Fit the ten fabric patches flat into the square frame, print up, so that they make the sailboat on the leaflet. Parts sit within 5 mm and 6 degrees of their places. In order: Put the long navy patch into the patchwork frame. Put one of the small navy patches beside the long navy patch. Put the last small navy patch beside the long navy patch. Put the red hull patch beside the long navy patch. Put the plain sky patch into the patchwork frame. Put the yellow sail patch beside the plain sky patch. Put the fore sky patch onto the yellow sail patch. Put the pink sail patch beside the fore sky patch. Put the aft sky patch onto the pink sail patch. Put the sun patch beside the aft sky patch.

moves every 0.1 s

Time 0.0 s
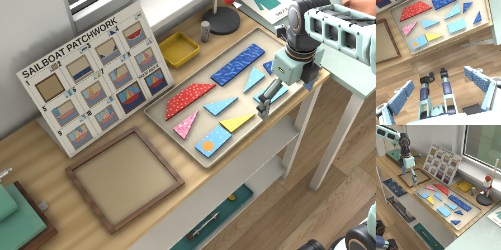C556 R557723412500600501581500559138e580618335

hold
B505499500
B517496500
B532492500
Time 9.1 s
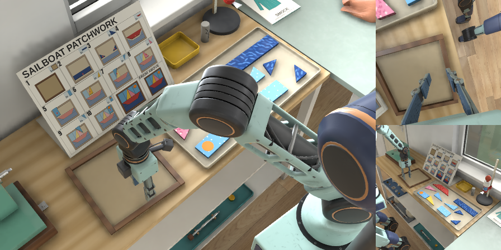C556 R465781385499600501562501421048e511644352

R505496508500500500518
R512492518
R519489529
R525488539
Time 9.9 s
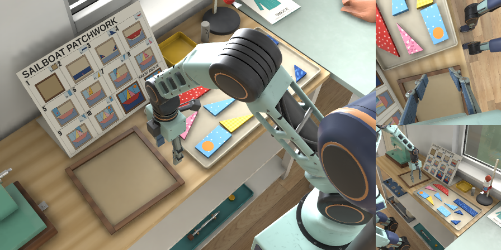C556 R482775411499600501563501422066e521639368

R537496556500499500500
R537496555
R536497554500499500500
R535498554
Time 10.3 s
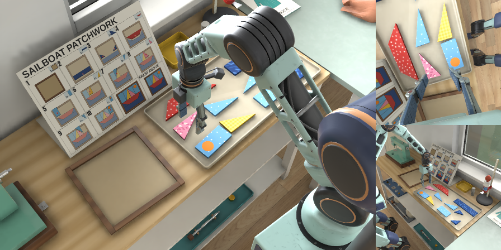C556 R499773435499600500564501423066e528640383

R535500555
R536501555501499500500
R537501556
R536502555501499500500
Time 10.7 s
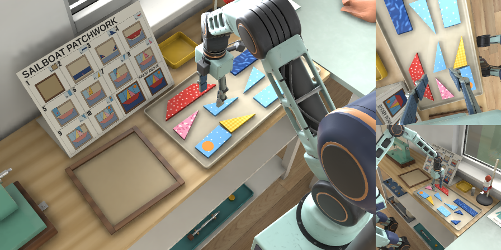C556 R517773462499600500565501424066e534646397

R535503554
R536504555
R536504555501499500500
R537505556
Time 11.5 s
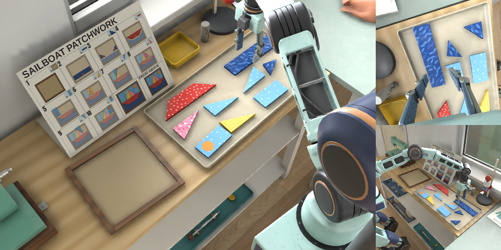C556 R548777508499600500567500425066e553677426

R516503526501499501500
R510502517
R505501509501500500500
R502500504
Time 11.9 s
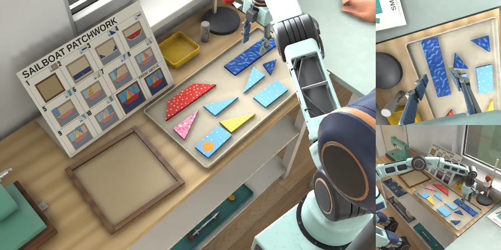C556 R554778516499600500567501426066e559689431

hold
hold
hold
hold
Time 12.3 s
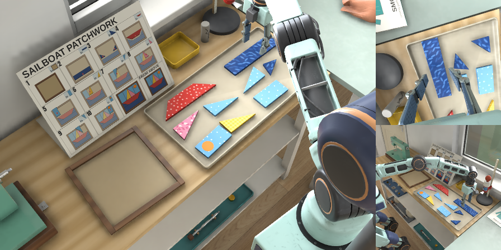C556 R554778516499600500567501426066e559689431

hold
R499514501
R498527501
R498525500500501500500
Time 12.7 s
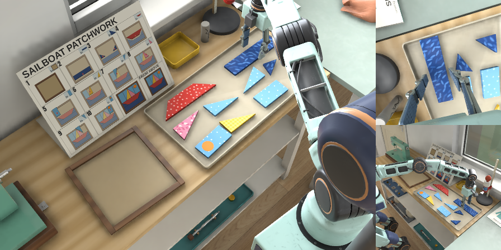C556 R553783517499600500567501426066e559693431

R499512501501501500482
hold
R500501500
hold
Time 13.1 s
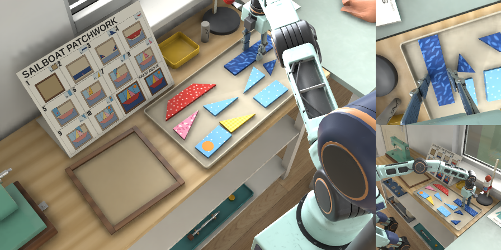C556 R553787517499600501566501425052e559694431

hold
hold
R500499500
R500493500
R499488499
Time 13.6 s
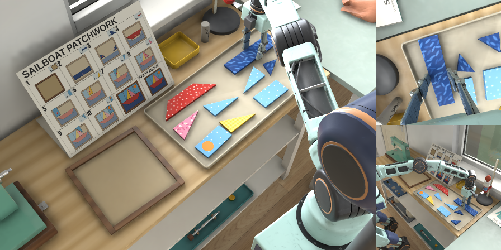C556 R553785517499600501566502425051e559693431

R495488492
R489491483
R481491471
R474490461
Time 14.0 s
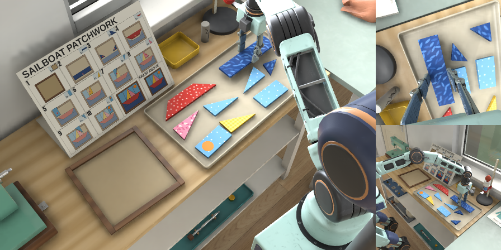C556 R547781508499600502566502425051e553679427

R469491453499501499500
R465493446
R464494443
R465495444499501500500
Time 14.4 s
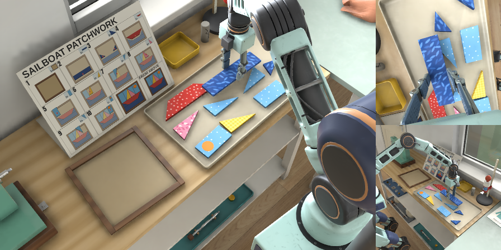C556 R532777485499600502566502425051e542660414

R464496443
R464496443
R465497446498501500500
R464498444
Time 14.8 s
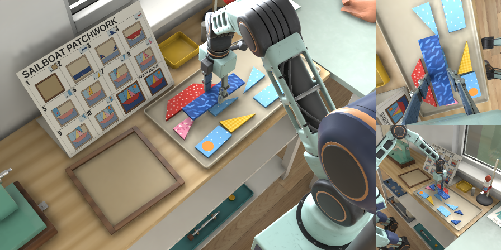C556 R516776461499600501564502423051e534648399

R464499445499501499500
R464500445
R464501446499501500500
R464502445
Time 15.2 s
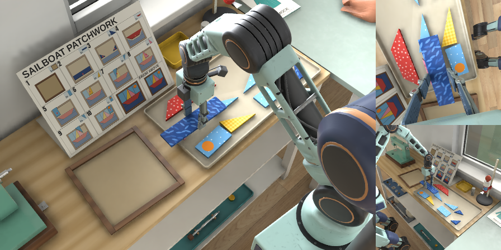C556 R499776437499600501563501423051e527642385

R464503444499501500500
R464503445
R464504445500501500500
R464505445
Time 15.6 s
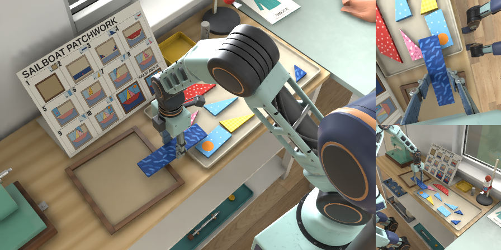C556 R485778416499600501562501422051e520640370

R464506444
R466506447
R469505453499501500500
R475504463
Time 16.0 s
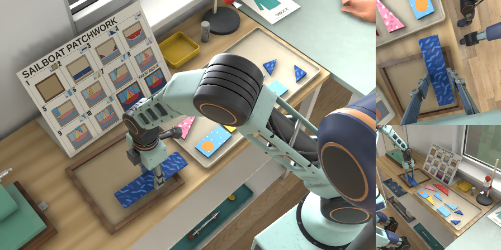C556 R469780391499600501561501421051e513642357

R483503474
R489502484
R494501492
R498500496
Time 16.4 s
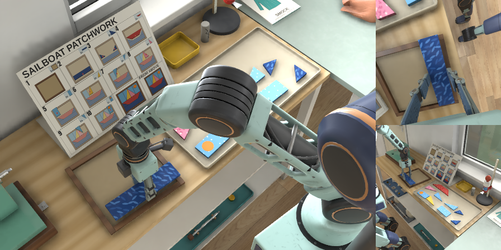C556 R465781385499600500561501421051e511644352

hold
hold
hold
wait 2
R495503499501500499500
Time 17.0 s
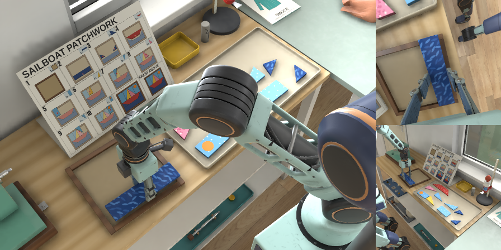C556 R465781385499600500561501421051e511644352

R491506498502500498500
R493507498502500498500
R498506500
R500505501
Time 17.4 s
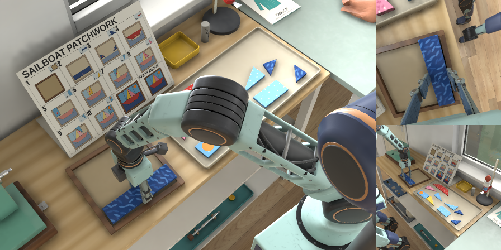C556 R462784384501600502561501421051e508647350

R500505500
R500504497
R499502494
R499501495
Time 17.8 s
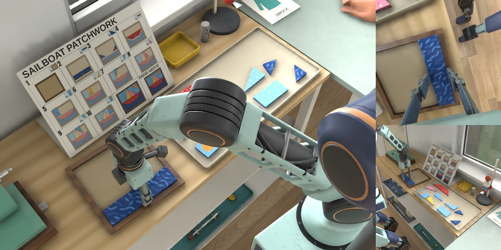C556 R462785383501600502561501421051e507648350

R500502499499500501500
R500503500
R500504500499500501510
R500502500499500501509
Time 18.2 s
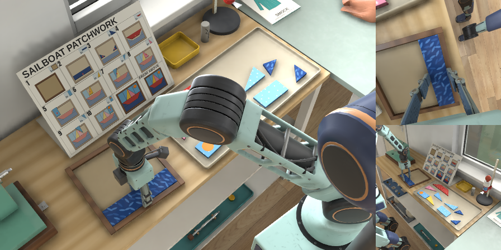C556 R462787383500600501561501421054e507648351

hold
R500500500
R500499500
R500494500
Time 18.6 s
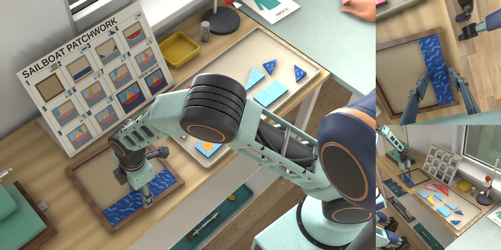C556 R462786383499600500561501421061e507648352

R501488501500500500488
R507488507500499500500
R514490516500498500500
R522490527500497500500
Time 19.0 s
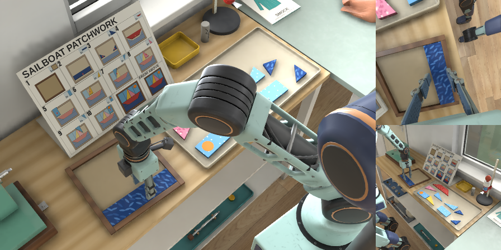C556 R465782386499600500562501422049e511644353

R529488535500496500500
R536490544500494500500
R540493548500494500500
R542495550500494499500
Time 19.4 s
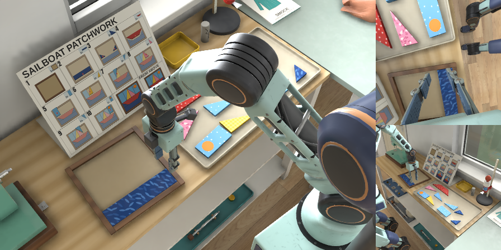C556 R483777407499600501569501428049e519639364

R542495550500494499500
R543496550500493500500
R542497550500493500500
R542497551500494500500
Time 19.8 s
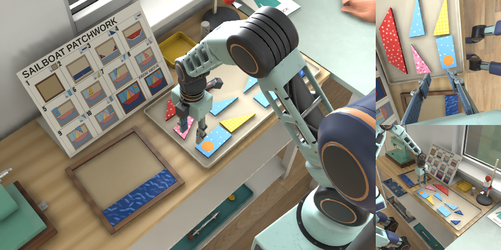C556 R499776426499600500575501434049e528638378

R542498551500494500500
R541499550501494500500
R542501551501494500500
R542502550500494500500
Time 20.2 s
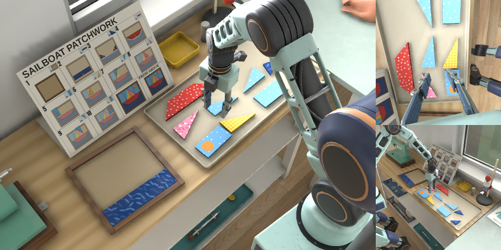C556 R520775451499600500582501443049e537640392

R542502550501494500500
R544503552501494500500
R542503550500494500500
R541504550501493500500
